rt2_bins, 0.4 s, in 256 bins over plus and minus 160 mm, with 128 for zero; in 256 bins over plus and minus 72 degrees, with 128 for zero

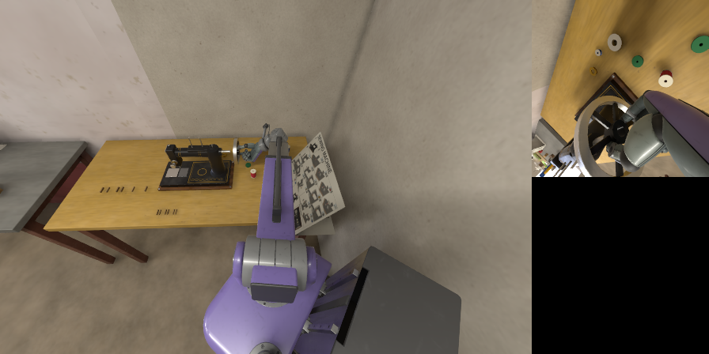R 514 -376 988, 77 64 0, 10 -11 -99, 10, tips 16 26 122, 15 70 123, 7 33 70, -8 29 64, -17 32 56. Base. Head -55 52. Camera -1 107 1670, 35 -50 -79, -82 -58 0

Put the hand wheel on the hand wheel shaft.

0 129 129 128 128 128 128 255 128 128 128 128 128 128 128 128 128 128 128 128 128 128 128 128 128 128 128 128
